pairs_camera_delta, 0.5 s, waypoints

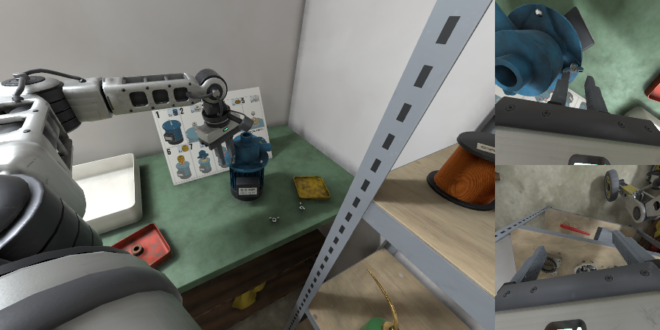R 338 616 -9, 0 78 63, -78 -40 49, 110. L -62 -24 575, 9 71 70, -68 56 -48, 27. Base. Head 39 39. Camera 520, 0 -78 -63

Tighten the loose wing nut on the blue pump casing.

R: position x=+0 y=+1 z=-1 rotation rx=+0.0 ry=+0.0 rz=+0.1 | L: position x=+14 y=+6 z=-7 rotation rx=+0.6 ry=+0.3 rz=-0.4 grip=-10 | base forward=+0 left=+0 turn_left=+0.0
